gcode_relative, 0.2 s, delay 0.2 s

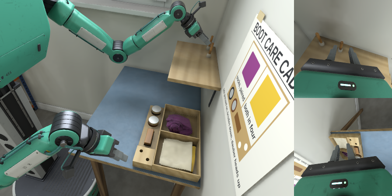R 551 -169 204, 59 22 -78, -81 17 -56, 24. L 791 445 392, 80 14 -59, 17 -99 0, 40. Base. Camera 667 -444 731, -12 74 -66, 97 23 7

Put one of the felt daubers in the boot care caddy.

G4 P0
